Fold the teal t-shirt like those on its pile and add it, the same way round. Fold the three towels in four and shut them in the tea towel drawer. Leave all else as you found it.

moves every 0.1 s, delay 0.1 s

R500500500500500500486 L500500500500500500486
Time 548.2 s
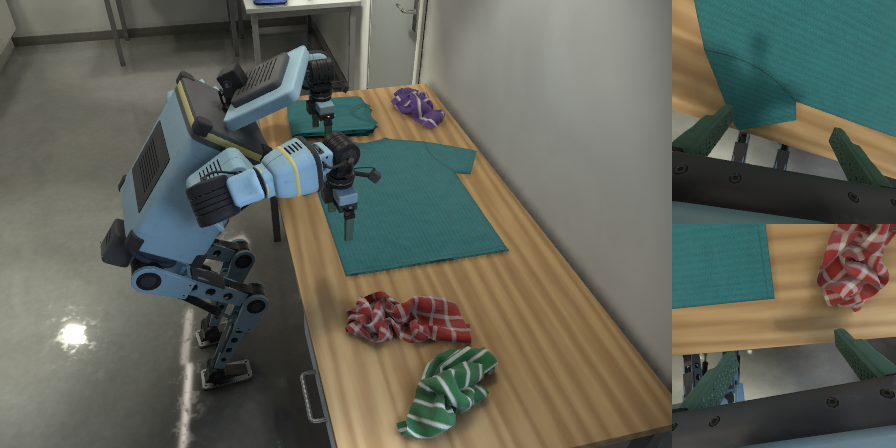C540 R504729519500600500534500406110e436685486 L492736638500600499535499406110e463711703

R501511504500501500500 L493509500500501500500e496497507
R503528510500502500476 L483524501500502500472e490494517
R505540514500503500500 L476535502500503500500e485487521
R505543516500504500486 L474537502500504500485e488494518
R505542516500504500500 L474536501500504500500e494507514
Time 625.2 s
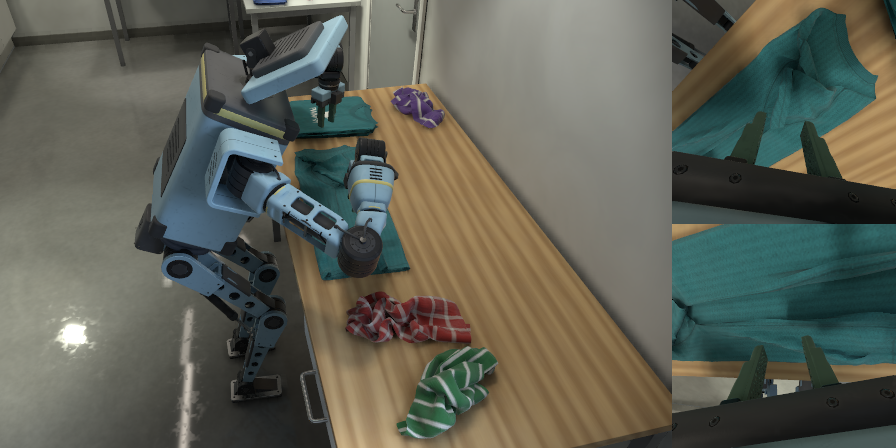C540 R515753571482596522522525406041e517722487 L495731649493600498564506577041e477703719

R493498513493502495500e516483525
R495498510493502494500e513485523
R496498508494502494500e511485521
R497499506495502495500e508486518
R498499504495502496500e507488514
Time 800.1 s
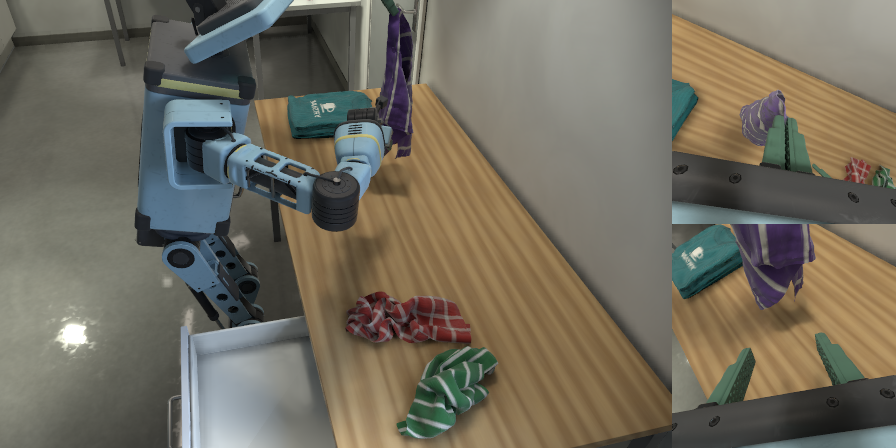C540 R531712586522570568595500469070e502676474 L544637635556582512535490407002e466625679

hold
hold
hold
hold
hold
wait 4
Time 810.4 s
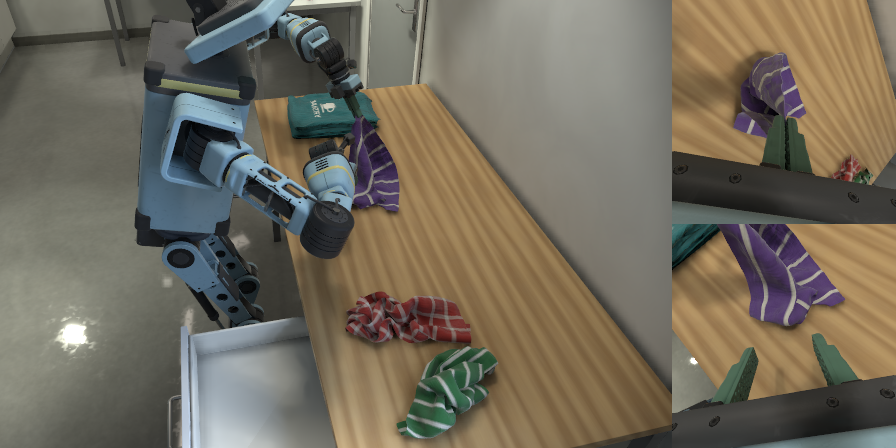C540 R509739583524576561591505459063e498695475 L521721642542589484564458435002e451669713

R498505510494511507500 L498507508503499502500
R498504510493511506500 L498507507503500501500
R498504510493510506495 L498507507502500501500
R497504511494510507500 L497506507502499501500
R498505510494511506497 L498506507503499501500
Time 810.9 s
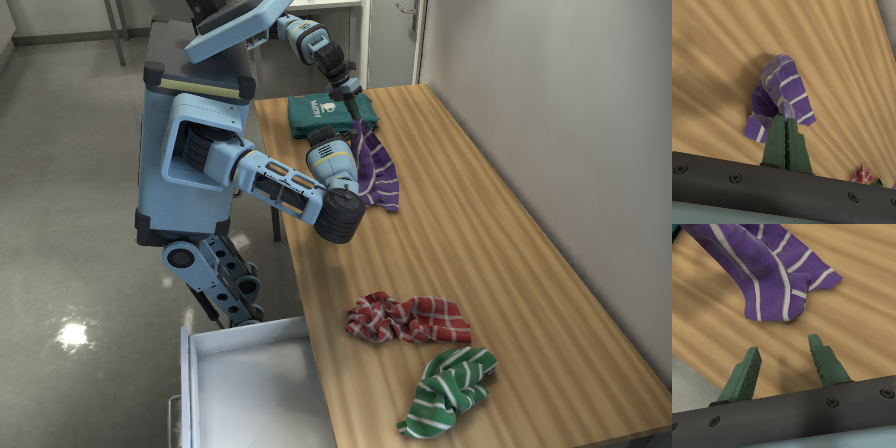C540 R508742590524586545579510439055e504696488 L520725647540591490565464434002e450670713

R498505510494511506500 L498507507503500502500
R497504510494510506497 L498507507503500502500
R497504510494510507500 L498507507503499501500
R497504510494511507497 L498507507503499501500
R497504510494511506500e504498526 L498506507503499501500
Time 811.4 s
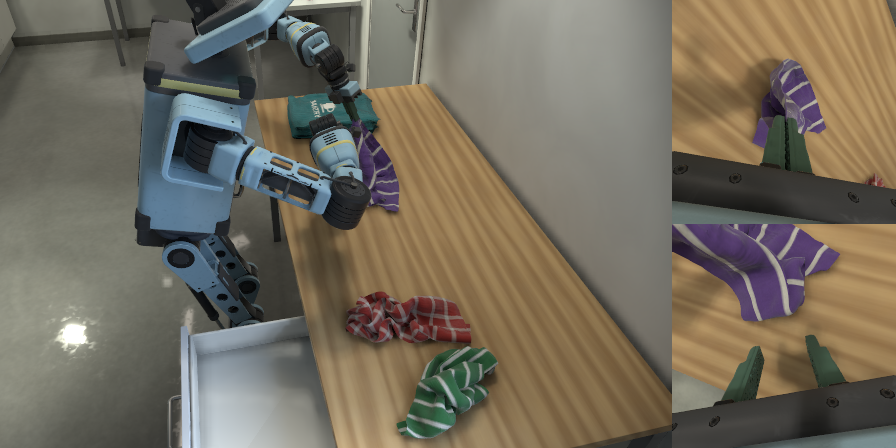C540 R507744594521592532566511425049e508698502 L519729650538592495567468432002e450671713

R497504510494511506497 L498506507502499501500
R498503510494510506500 L497506507502499502500
R497504510494510507497 L497507507503499502500
R497504510494511506500 L498507507503500501500
R496504510494511506497 L498507507503500501500
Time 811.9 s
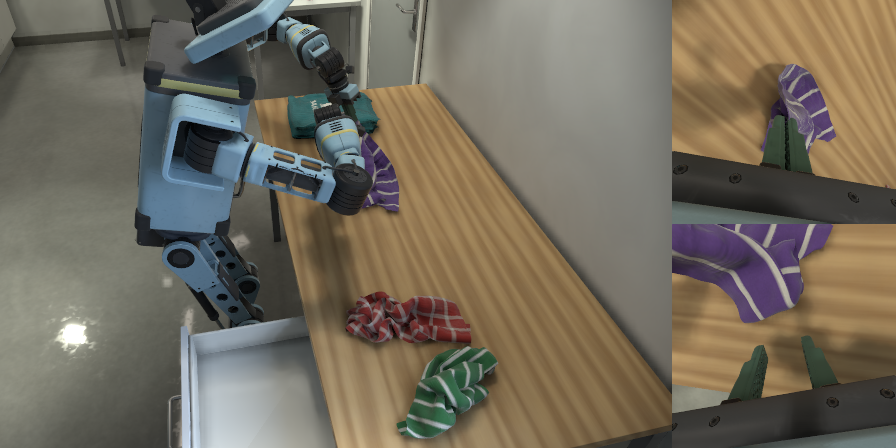C540 R505746601513598517546509412040e509698515 L518732654536593501569474432002e449671713

R496503510494510506500 L498506507503499501500
R496504510494510507497 L498506507503499502500
R496504510494511507500 L498507507503499502500
R497503510494510506500 L498507506
R498501507496506503500 L498504504501500501500
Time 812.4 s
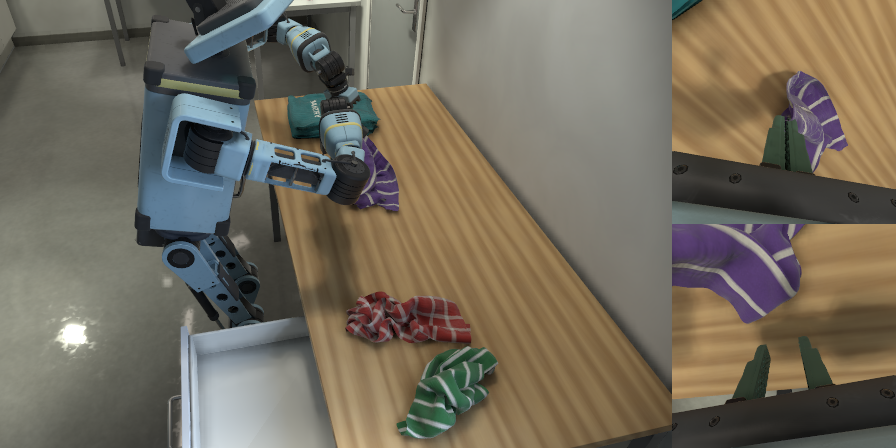C540 R504748605504600505529504404034e508700527 L517736658534594505570479431002e449672713

L499501502501500500500
hold
hold
hold
hold
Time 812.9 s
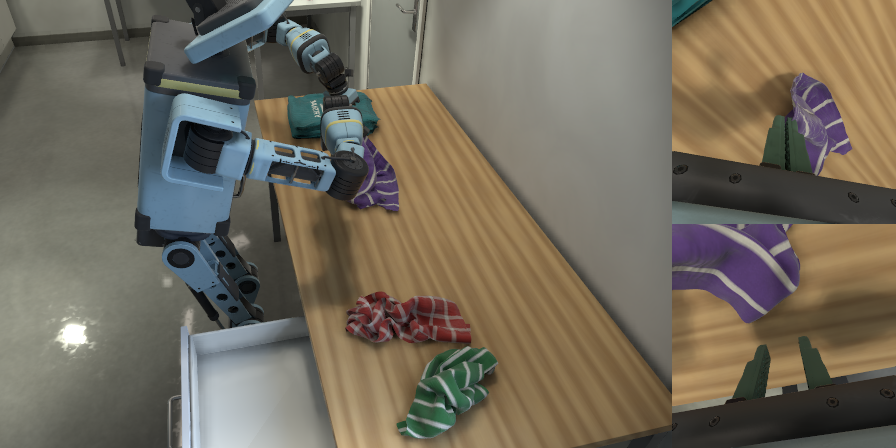C540 R503749608500600500521500402034e508700531 L516737659534594507570480431002e449673714

R501506504501507500500 L500500501501503501500
R501511508501514500500 L500500501501506502500
R500513511501517500500 L500501501501507502500
R500512511501517500500 L500501502502507502500e501495500
R500512511501517499500 L500501502502507502500
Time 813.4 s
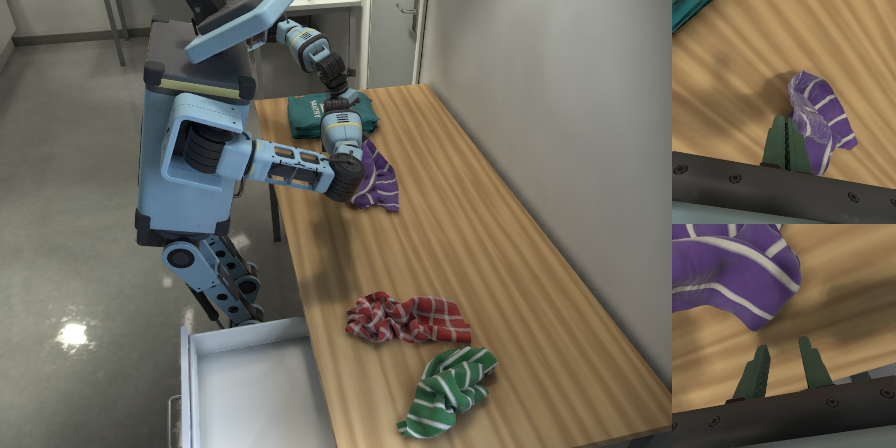C540 R503753611500600501502501400034e506703533 L516737659532594506564483425002e448673714

R500512510502517499500e495506507 L500500502502507502500
R500512510502516500500 L500500502502507502500
R501512510501516500500 L500501502502507502500
R500513511501517500500 L500502502502506503500
R500512511502517499500 L500501502502507502500
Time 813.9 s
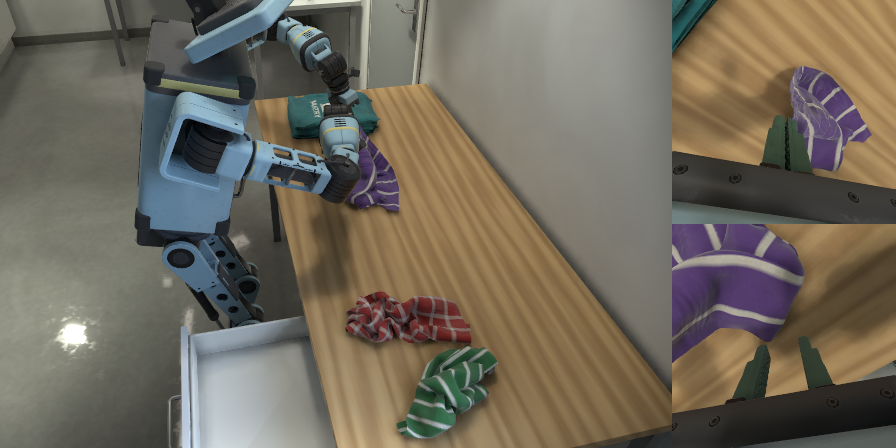C540 R504760617501600503471503404034e503707537 L516738661529595506555488417002e449671714

R501512510502517499500 L500500502502507502500
R501512510501516499500 L500501502502507502500
R501512511501516500500 L500501502502507502500
R500512511501517500500 L500501502502507502500
R500512510501517499500e494505509 L500500502501507502500
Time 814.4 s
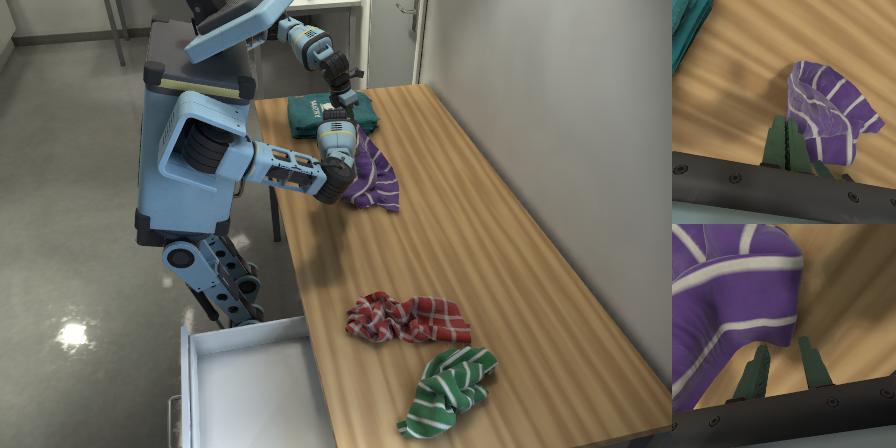C540 R504767623503600504442506418034e499712543 L516738662527596506544493410002e449671713

R500511509502515499500 L499500502501506502500
R501507506501509500500 L499501501501504501500
R500502502500504500500 L500500500
R500500500
hold
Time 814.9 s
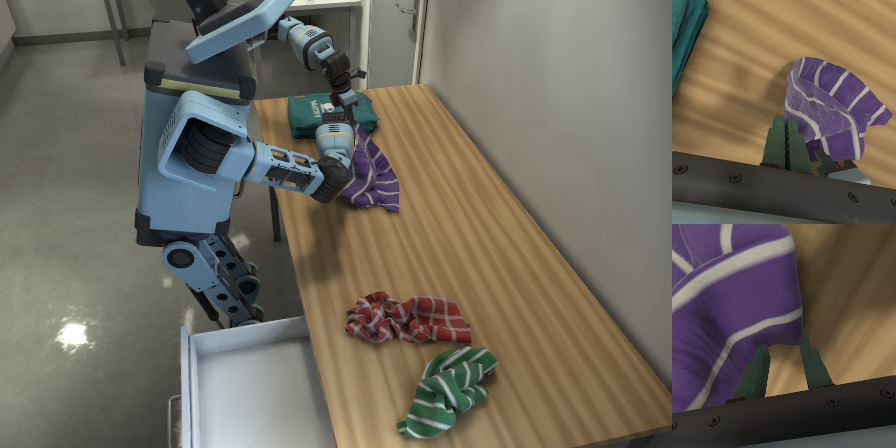C540 R504770626505600505428507431034e496714546 L516739662525597505537495407002e449670714

hold
hold
R499507499500497500500
R498514497500495500500
R498517496500494500500
R498516496501494500500
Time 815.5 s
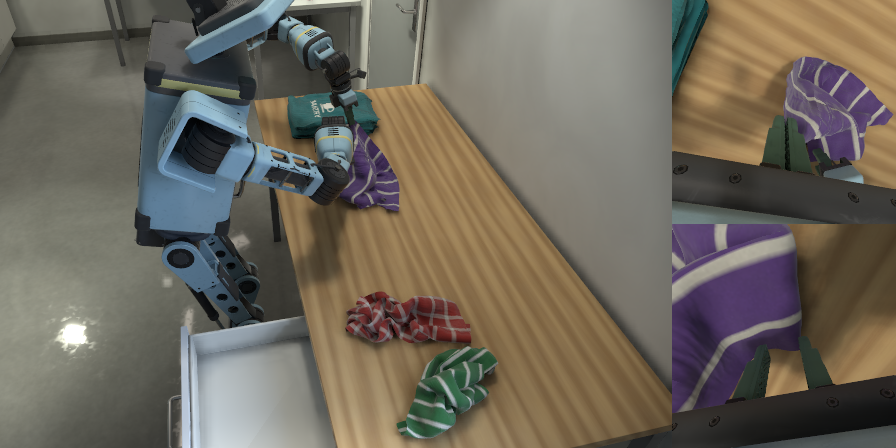C540 R504774625505600505432507427034e496715546 L516739662525597505537495407002e449670714

R498516497501495500500
R498515497500495500500
R498510498
hold
hold
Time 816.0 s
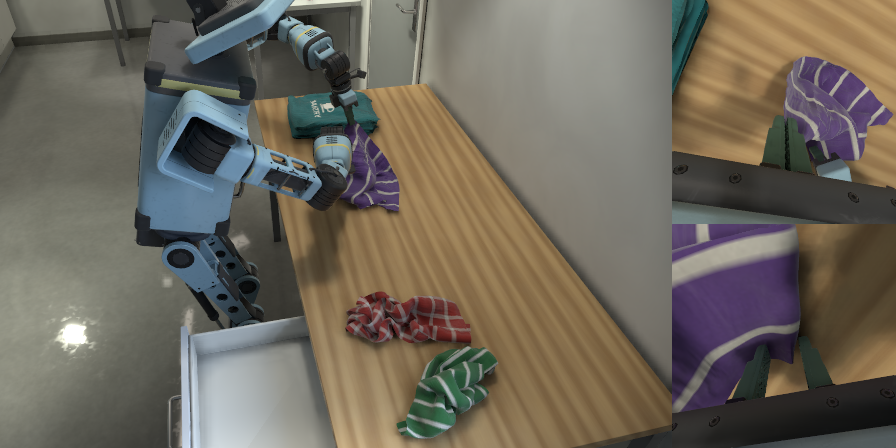C540 R503781623505600506438507422034e494718544 L516739662525597505537495407002e449670714

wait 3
R500501500
R500502500
R500503500
hold
R500502500
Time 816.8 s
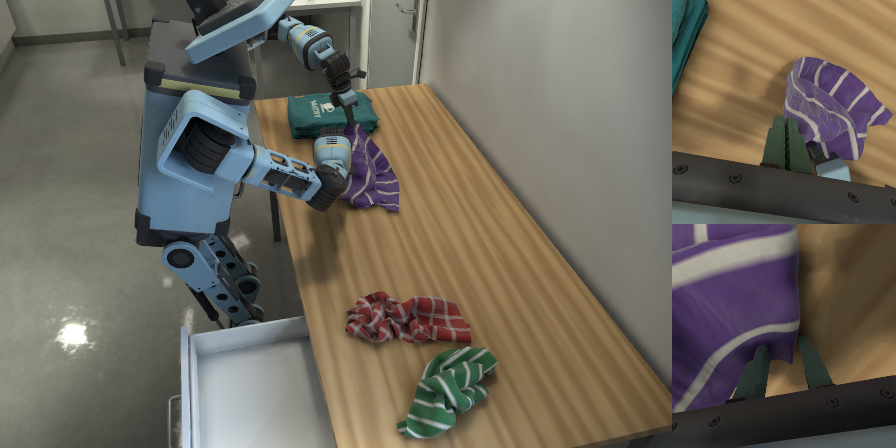C540 R503782623505600506438507422034e494718544 L516739662525597505537495407002e449670714

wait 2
R500502500
hold
R500502500500500500492
R501502501
R502502503500500500490
R503502504
R503502503500500500496
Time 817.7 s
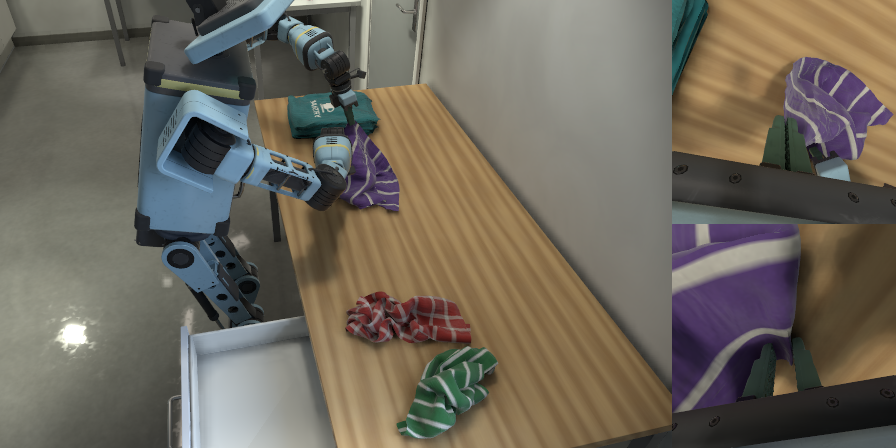C540 R503782624504600506438507422020e494718545 L516739662525597505537495407002e449670714

R503501502
R502502502500500500493
R502502502
R502502502500500500497
R502502503
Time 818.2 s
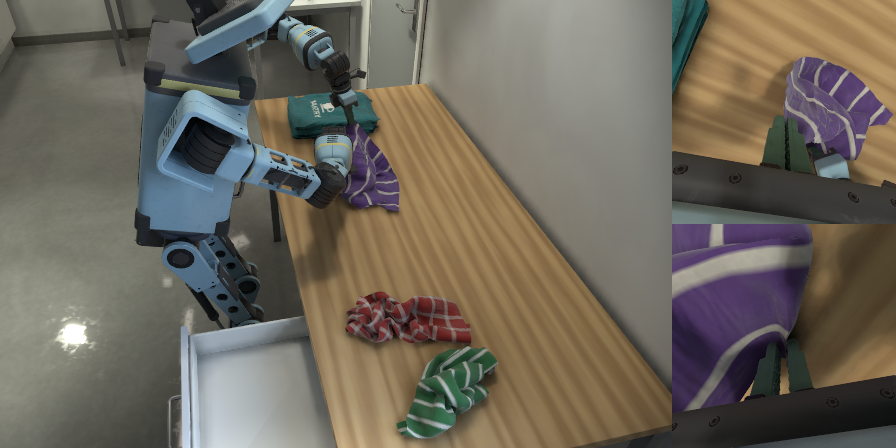C540 R504782625505600506438507422010e494718546 L516739662525597505537495407002e449670714

R503502503
R503502502
R502502502
hold
hold
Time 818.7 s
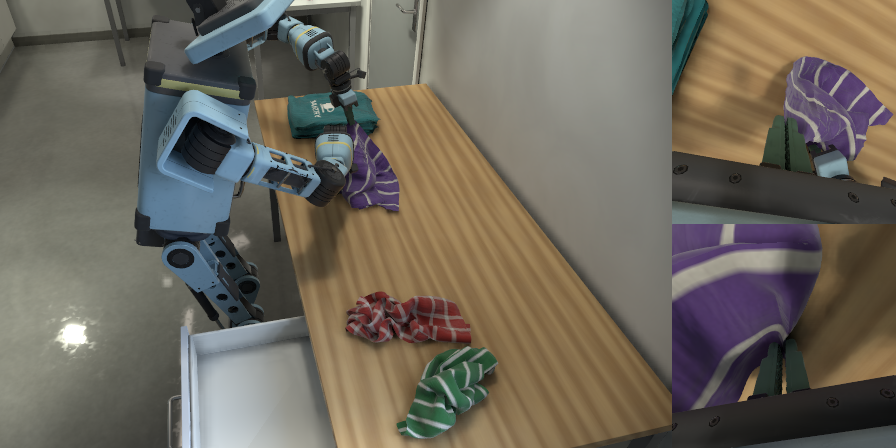C540 R505782627505600506438507422007e493717547 L516739662525597505537495407002e449670714

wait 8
R500500500
hold
hold
hold
R500500500
hold
hold
hold
R500500500500500500507
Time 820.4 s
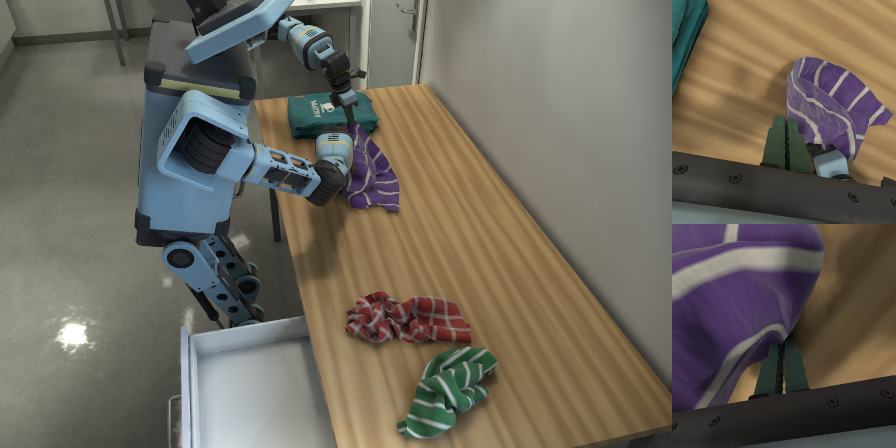C540 R505782627505600506438507422005e493717548 L516739662525597505537495407002e449670714

hold
hold
hold
R500501500500500500488
hold
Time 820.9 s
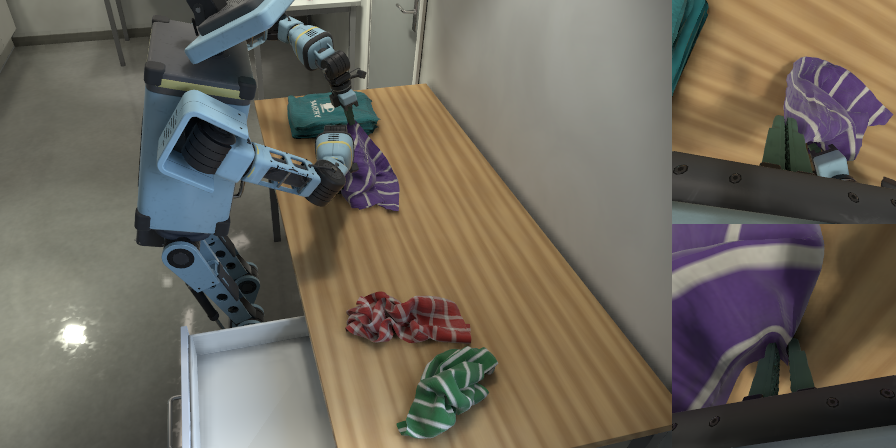C540 R505782627505600506438507422012e493717548 L516739662525597505537495407002e449670714

hold
hold
hold
hold
hold
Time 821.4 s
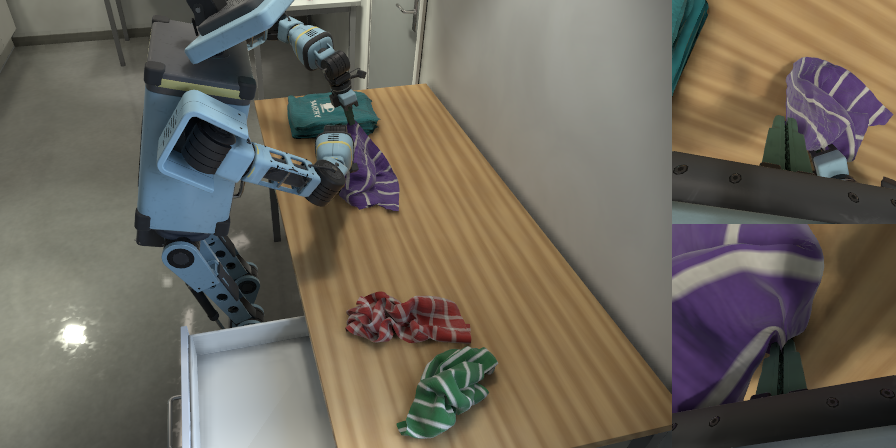C540 R505782627505600506438507422003e493717548 L516739662525597505537495407002e449670714

R500500500
hold
R501496498500498500500 L500498500
R502484492498494499500 L499493499
R504471486497490499500 L498488498
R506465483496488499500 L498485497
R506464483496488498500 L498485495
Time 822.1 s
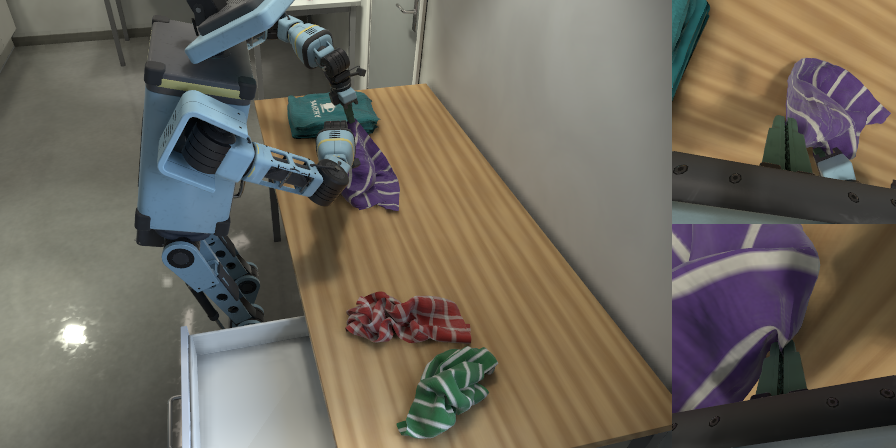C540 R506775624505600504444506417003e496715545 L516736662525597505537495407002e449669714

R506464483498489498500e517481485 L498485494500499501500
R507466481499490498500 L498484493500497500500
R508467480499491497500 L498482491499497500500
R508467480499491497500 L499482490499497500500
R508466480499491498500 L499482491499497500500
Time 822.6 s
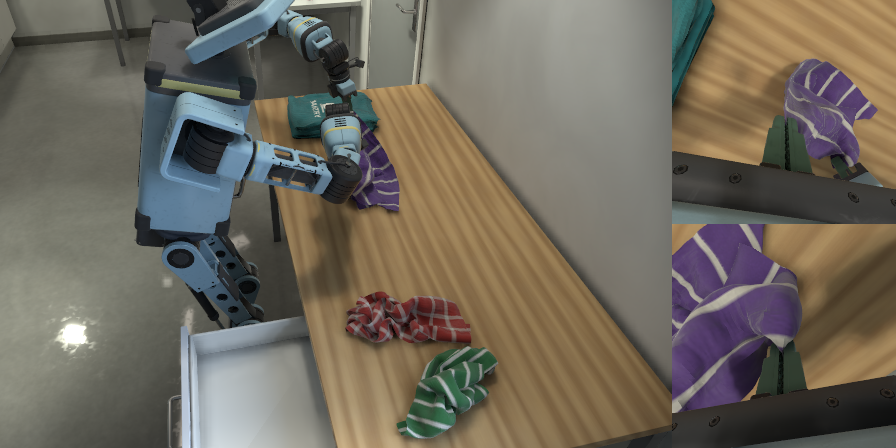C540 R510756614509600502462505408003e504706536 L515727658525597505540495408002e450666713

R509466479499491498500 L498482491500497500500
R509467479499491497500 L498482490500497500500
R508467479498491497500e510479482 L499482490499497500500
R508467480498491498500e511472482 L498482490499497500500
R509466480499491498500e511466479 L498481490499497500500
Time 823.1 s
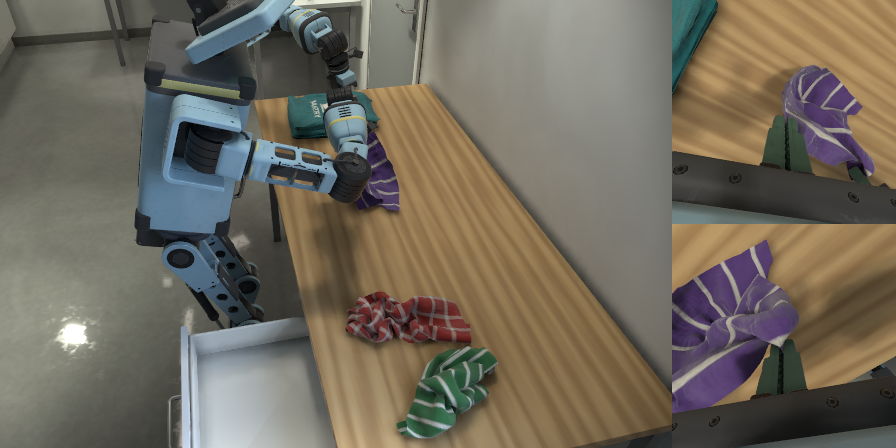C540 R514738602514599502479505402003e510696525 L514717653525597506545494411002e452662711

R508467480499491498500e508469479 L498482490499497500500
R508467479499491498500e506467478 L499482490
R508467480499491497500e504467478 L499482490500498500500
R508466481499491497500e502472480 L499480491500497500500
R507465482499492498500e501472481 L499478491499497499500
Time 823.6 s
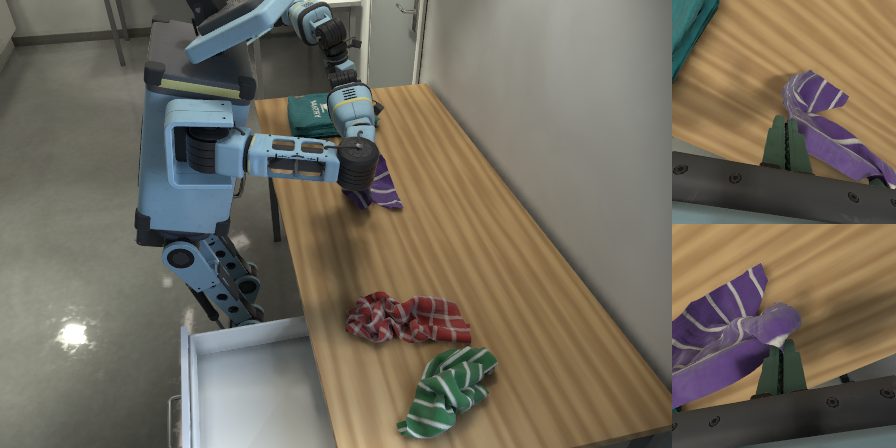C540 R518720591518598503496504400003e514679513 L513707648525597506549492413002e455657708

R507465483499493497500e499467481 L498476491499497499500
R506463485500495496500e498469484 L498473492500498498500
R505462486500496496500e497472487 L498469493500498498500
R504463487499497497500e495469487 L498469493500498498500e501482494
R505461488499497496500e493467488 L499467494501498497500
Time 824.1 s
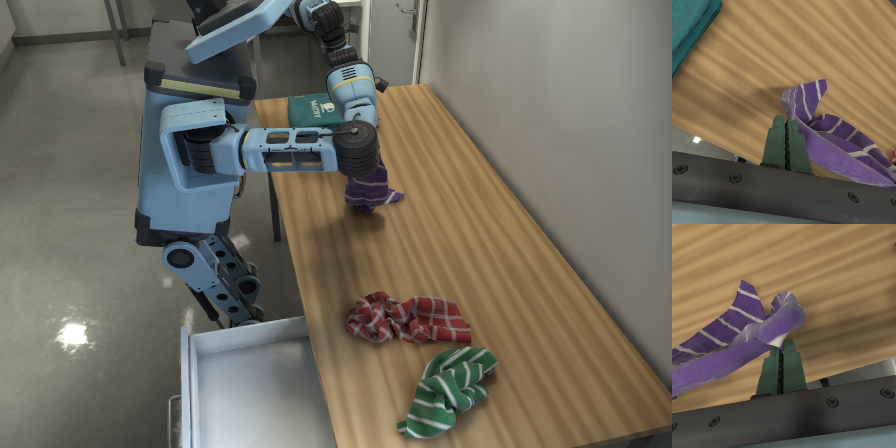C540 R521700582524597505508503400003e513663504 L512694643527596505553490416002e456650706

R505461487499497496500e493473489 L498467494501498497500
R505463487499497497500e491471487 L498468494501498498500
R505462487499497496500e490471488 L499467494501498498500
R505461486499498496500e489473488 L498466495501499498500
R505462486499498496500e487472488 L498467495501499498500
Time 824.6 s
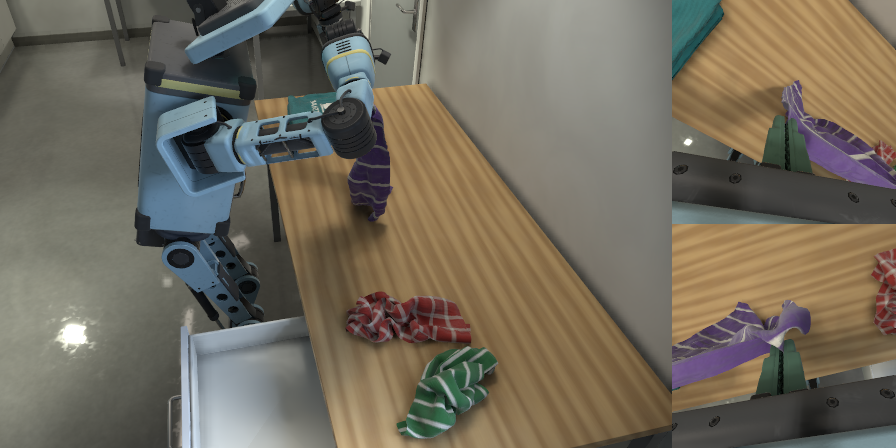C540 R522679576530595507516502401003e508647498 L511676639532594506556487418002e456640701

R506461486499498496500e486473487 L498467495501498498500
R506462485499498496500e488479490 L498468496501498498500
R506467486499499496500e488480492 L498471498501498498500
R505481491 L498483500
hold
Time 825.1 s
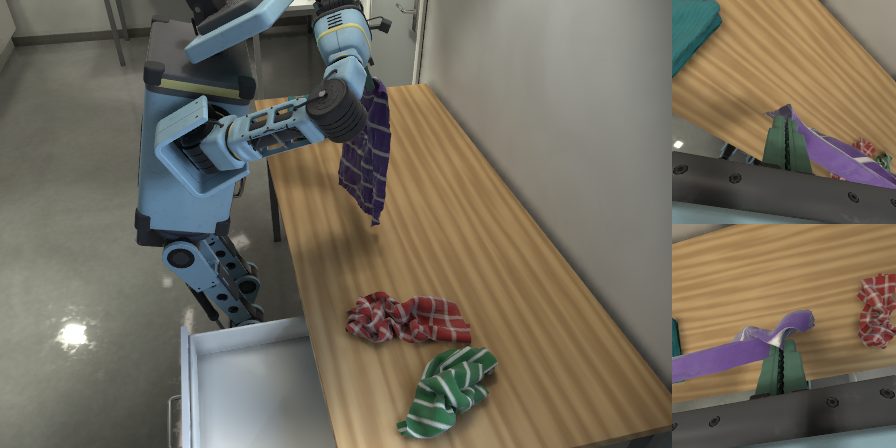C540 R524659570536593510523501403004e501634493 L510658635536593506557483420002e456632696

R504500496
L500501506
hold
hold
hold
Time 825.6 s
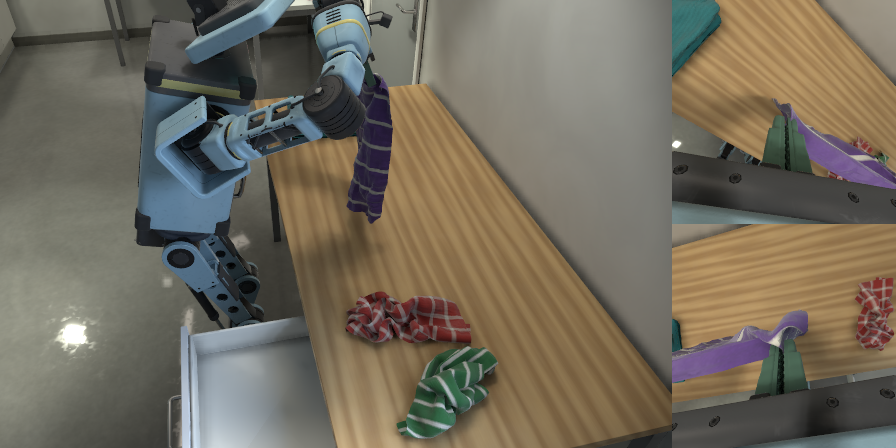C540 R524658570536593510523501403004e501633493 L510657634537593506557482420002e456631696

hold
hold
hold
hold
hold
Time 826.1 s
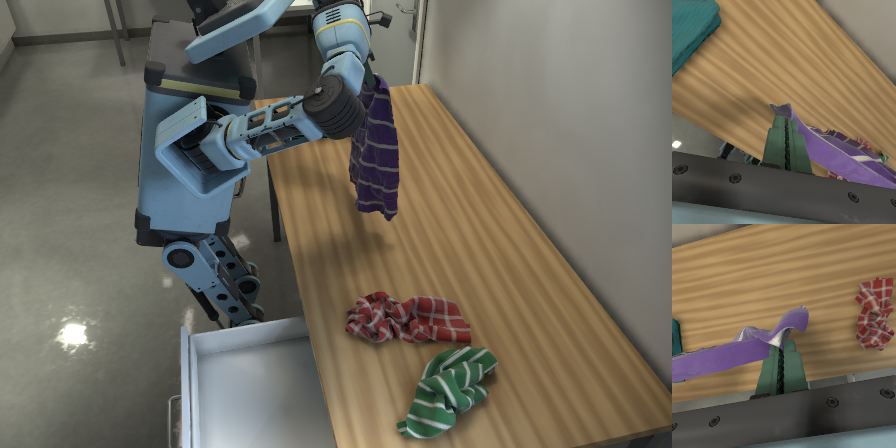C540 R524658570536593510523501403004e501633492 L510657634537593506557482420002e456631696

hold
hold
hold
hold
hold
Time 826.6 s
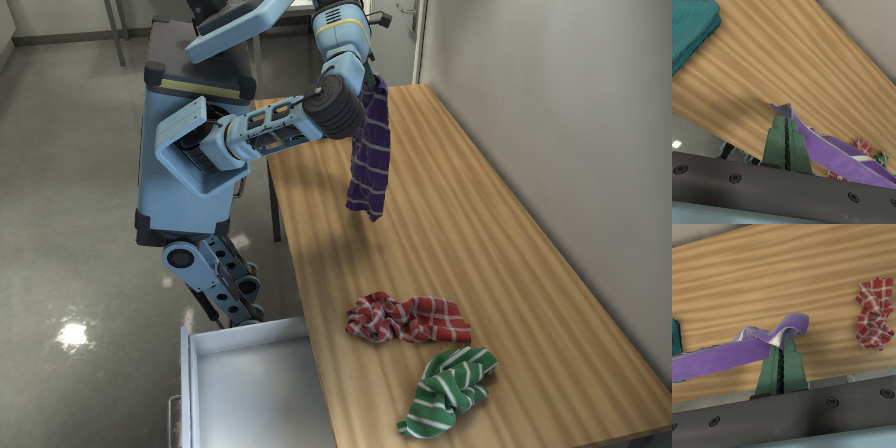C540 R524658570536593510523501403004e501633492 L510657634537593506557482420002e456631696

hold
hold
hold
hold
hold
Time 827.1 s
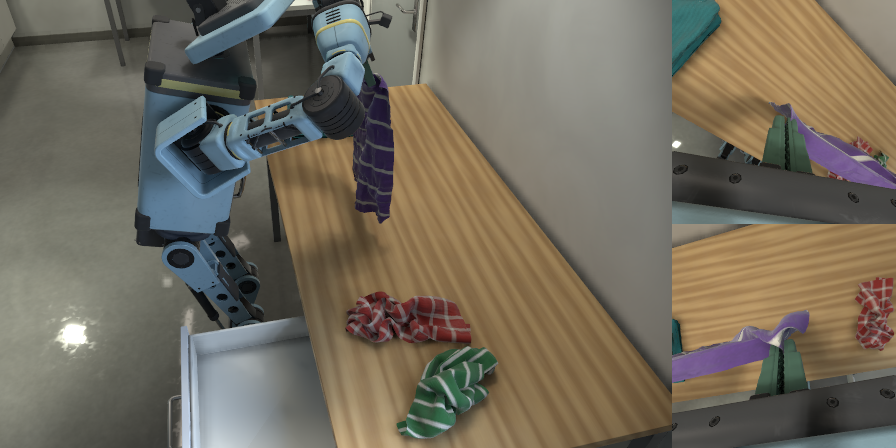C540 R524658570536593510523501403004e501633492 L510657634537593506557482420002e456631696

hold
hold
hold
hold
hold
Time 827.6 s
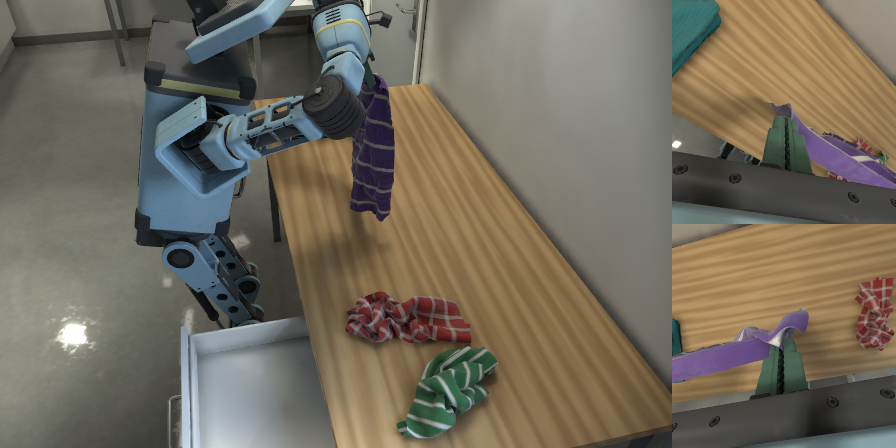C540 R524658570536593510523501403004e501633492 L510657634537593506557482420002e456631696

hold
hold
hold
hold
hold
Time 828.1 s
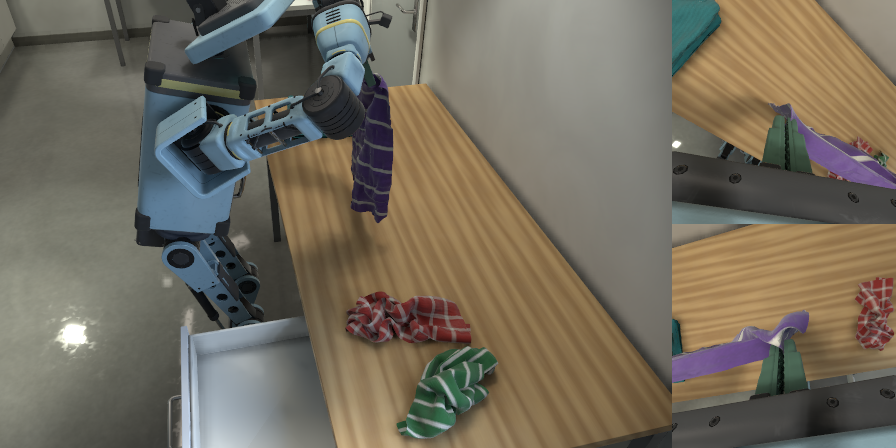C540 R524658570536593510523501403004e501633492 L510657634537593506557482420002e456631696

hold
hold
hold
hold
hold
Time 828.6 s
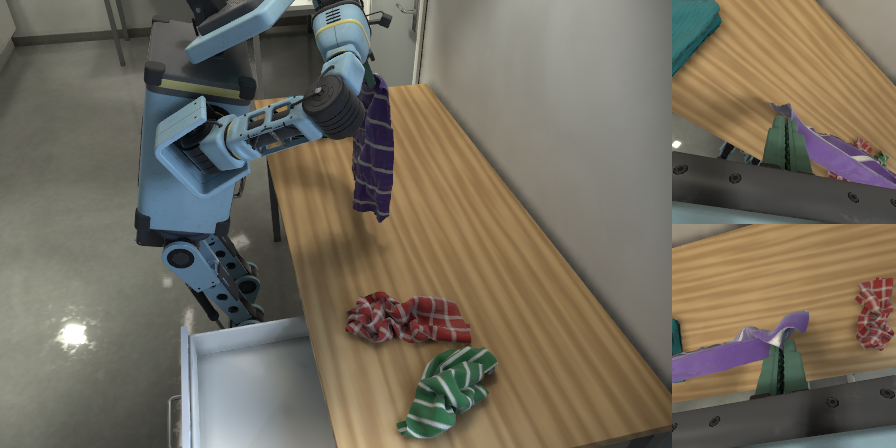C540 R524658570536593510523501403004e501633492 L510657634537593506557482420002e456631696

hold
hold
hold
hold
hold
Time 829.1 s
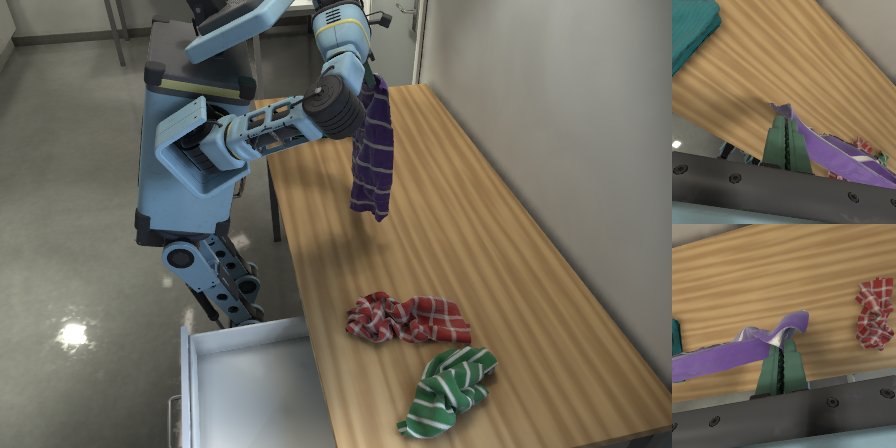C540 R524658570536593510523501403004e501633492 L510657634537593506557482420002e456631696

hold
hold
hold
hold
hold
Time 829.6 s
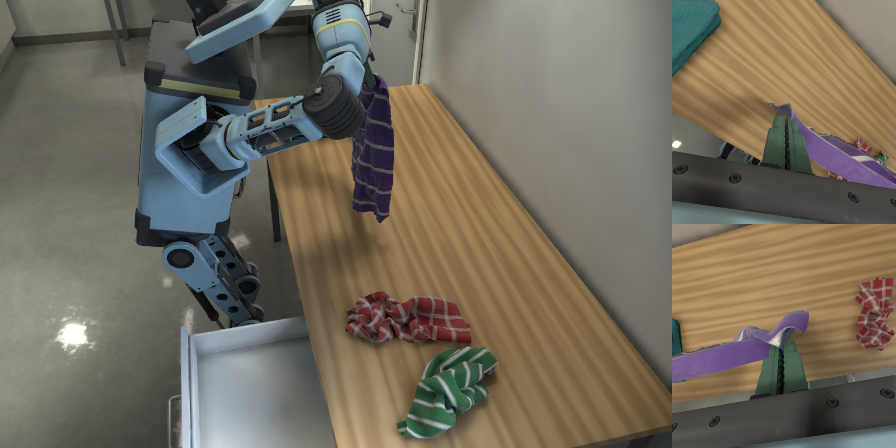C540 R524658570536593510523501403004e501633492 L510657634537593506557482420002e456631696

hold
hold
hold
R487501494497502503500e497494499 L485501501503501504500
R472501491496503506500e491485496 L470502496503502508500e491490499
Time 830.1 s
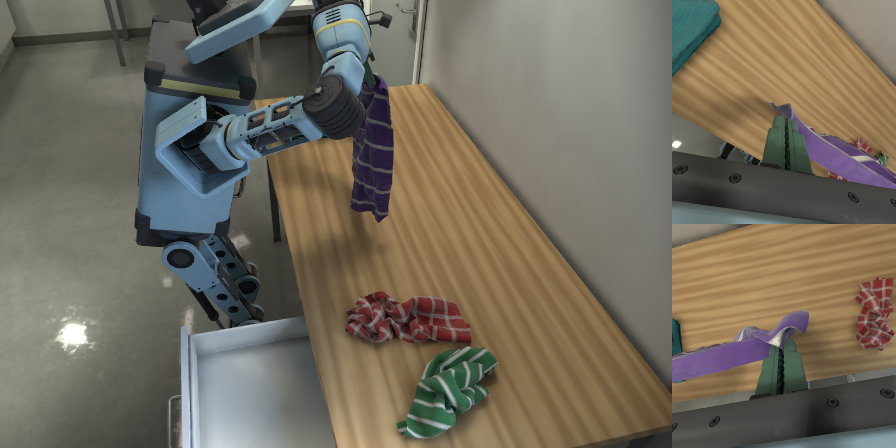C540 R524658570536593510523501403004e501633492 L510657634537593506557482420002e456631696

R465501489495503508500e490484496 L461502493502503510500e487485499
R465503489495503509500 L461504493502502510500e490490501
R467503490496502508500 L464504494501502509500e493494501
R470511490496502509500 L467511495500501511500e498501502
R476514492497502507500 L474514496500500509500e499503503
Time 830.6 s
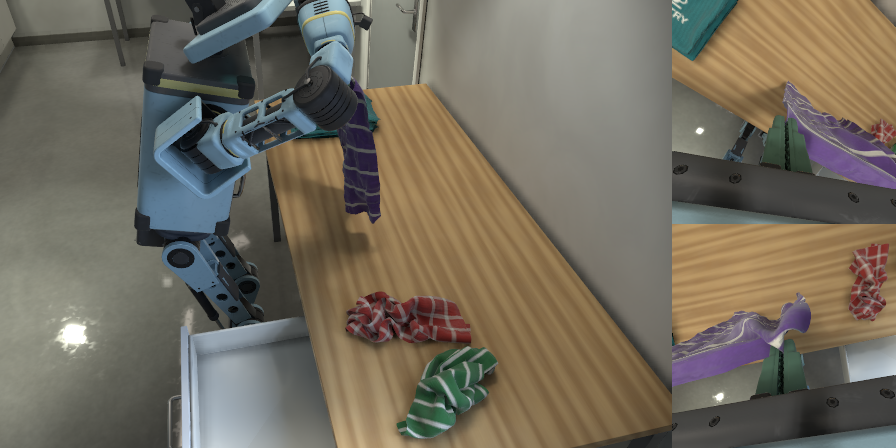C540 R506658567523597504521499402003e497628491 L492658630524597506556492417002e452626696

R485517494498502505500 L482518498500500506500e500505504
R499521497499501501500 L497521502501501502500e501507505
R513522500499501497500 L511522506502501498500
R525523503499502496500 L522523509502500497500
R531520505500502495500 L528520511502500496500
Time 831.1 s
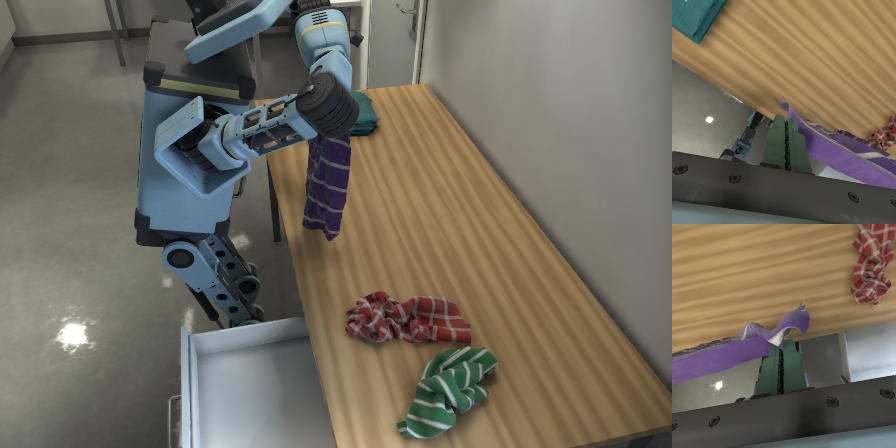C540 R501667566518598503521499402003e498631490 L487667629518598505556494417002e452629698

R533519506500501495500 L530519511503500496500
R532519505500501495500 L530519511503500496500
R531521505500501495500 L529521510503500496500
R530524505500502495500e506511503 L528523510502500497500
R530525505500502496500e506511503 L527525511502500497500e506512501
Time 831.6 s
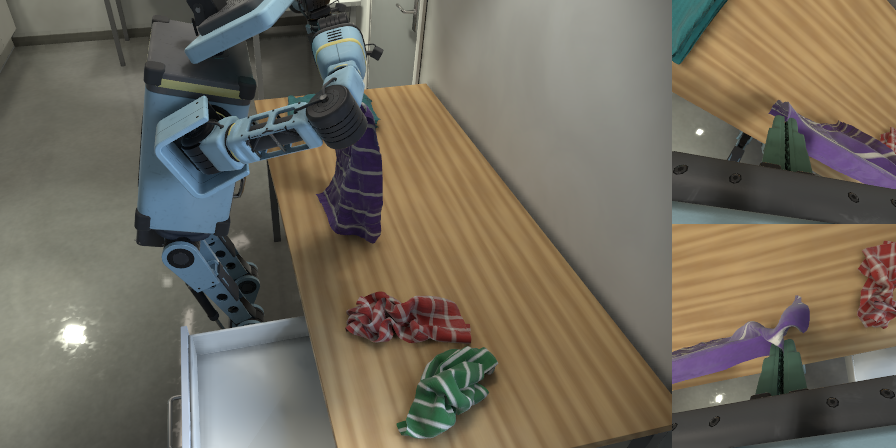C540 R516677569525597505521499402003e503638491 L503677632525597507555491417002e457636698

R530524505500501496500 L527525511502500497500e506511501
R529525504500501496500 L527524510503500497500e507511500
R528525503500502496500 L525524509503501497500e509514499
R519514501 L516514507e504507500
R508507499 L505508505501500500500
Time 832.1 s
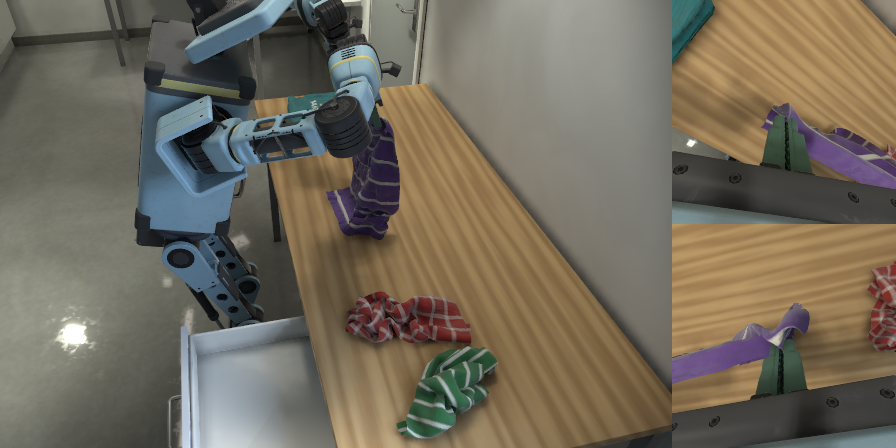C540 R531689572531595506521499402003e506644493 L517689635531595508555489417002e461642698

R502501498
R501501497499501499500
hold
hold
hold
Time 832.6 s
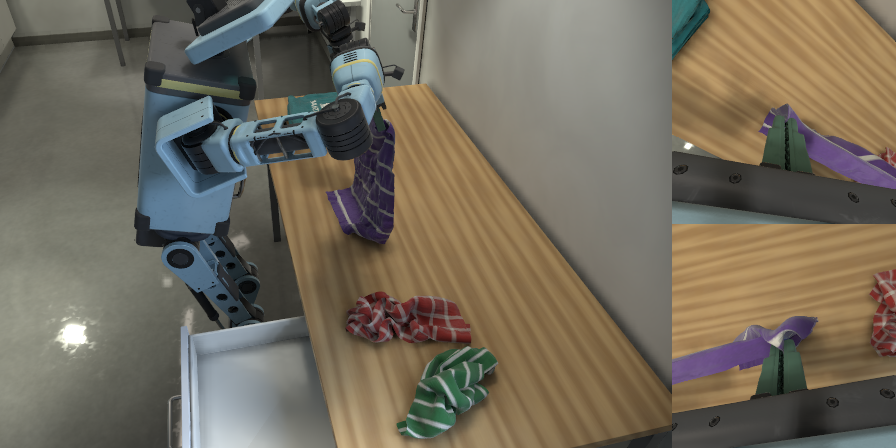C540 R532691573532595506521499402003e506646493 L519691636532594508554488417002e462643698

R502501498
hold
hold
hold
hold
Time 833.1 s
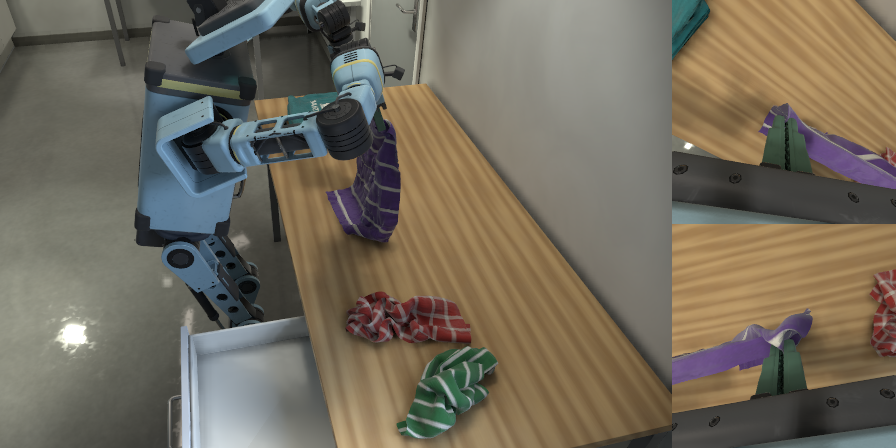C540 R532691573532595506521499402003e506646493 L519691636532594508554488417002e462643698

hold
hold
hold
hold
hold
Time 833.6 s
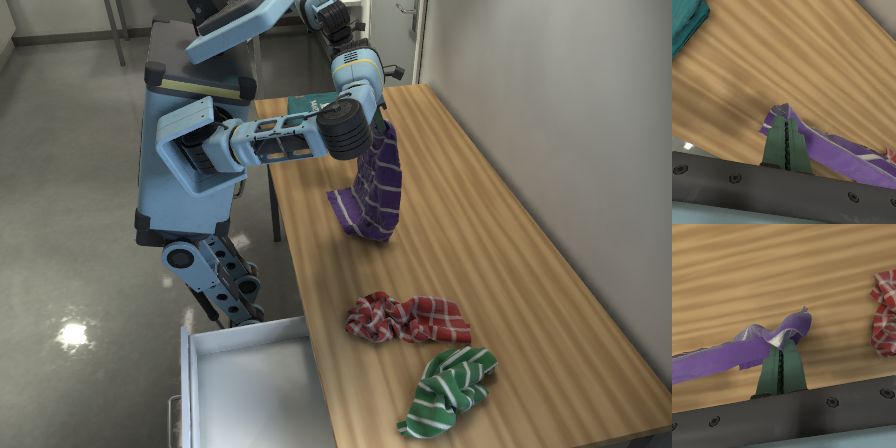C540 R532691573532595506521499402003e506646493 L519691636532594508554488417002e462643698

hold
hold
hold
hold
hold
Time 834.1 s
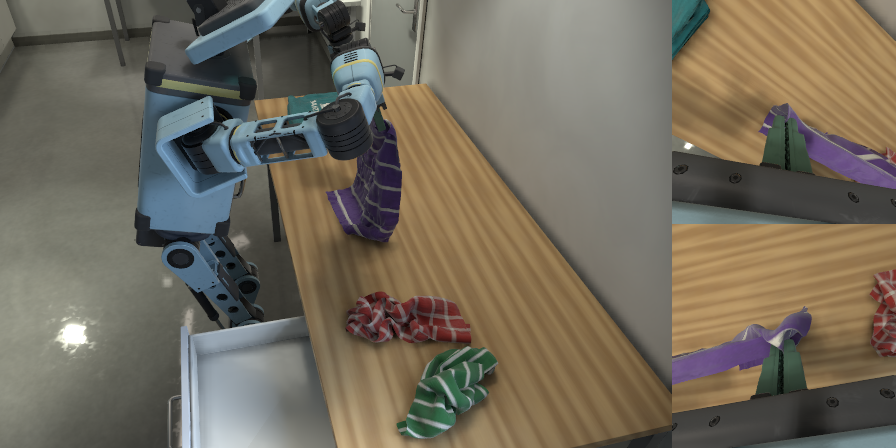C540 R532691573532595506521499402003e506646493 L519691636532594508555488417002e462643698

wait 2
R503502508 L501503513
R504504519499502499500 L502504522
R504505525500501498500 L502505527501500500500
R504504525500501498500 L503505526
R506504523 L504505524501500499500
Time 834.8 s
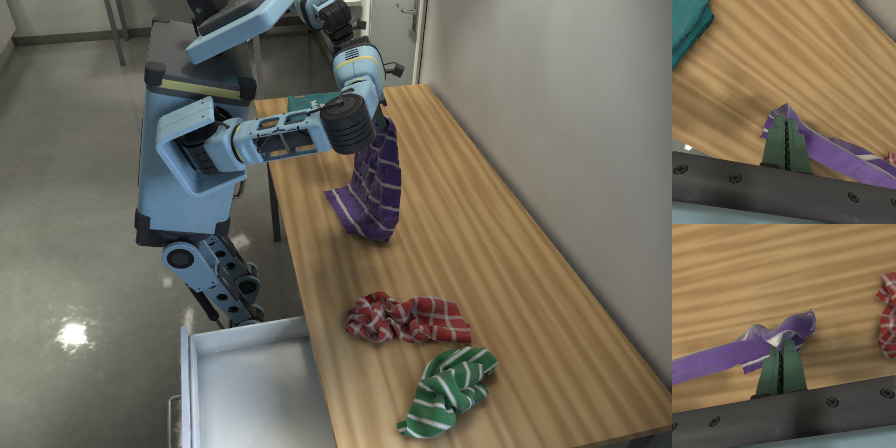C540 R533692580533594506521499402003e508646500 L520692642532594508554488417002e459645702

R508505522500501498500e503500525 L507505524
R511506522e502500522 L510506524501500499500
R514506521500501498500 L513505524
R516507520 L514506523501500499500
R517506520500501498500 L515506523501500499500
